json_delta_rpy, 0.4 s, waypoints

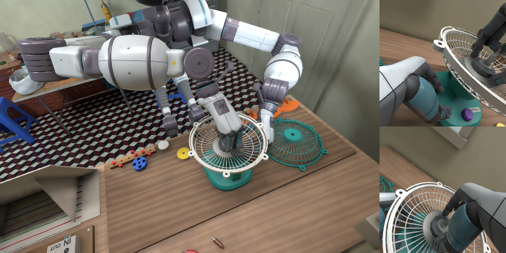R 818 -1 968, 0 -1 -100, 100 6 0, 37, tips 21 19 153, 22 98 155, 9 55 93. L 792 67 859, -9 -80 -60, -99 1 15, 18, tips 21 -31 153, 23 -85 154, 9 -54 93. Base. Camera 1143 -180 1454, -67 14 -73, 35 93 -13

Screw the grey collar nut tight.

{"right": {"position": {"x": 2.3, "y": 0.6, "z": 2.3}, "rotation": {"roll": 0.1, "pitch": -0.1, "yaw": -0.9}, "thumb": {"thumb_x": 0.3, "thumb_y": -0.2, "thumb_z": 0.0}, "index": {"index_x": 0.2, "index_y": -0.5, "index_z": 0.0}, "middle": {"middle_x": 0.0, "middle_y": -0.4, "middle_z": -0.4}}, "left": {"position": {"x": 0.3, "y": 0.2, "z": -12.6}, "rotation": {"roll": 0.8, "pitch": 1.6, "yaw": 0.1}, "grip": 0.21, "thumb": {"thumb_x": 0.1, "thumb_y": 0.2, "thumb_z": 0.0}, "index": {"index_x": -6.0, "index_y": -13.8, "index_z": 0.8}, "middle": {"middle_x": 0.0, "middle_y": 0.0, "middle_z": 0.1}}, "base": {"forward": 0.4, "left": 0.4, "turn_left": 0.0}}
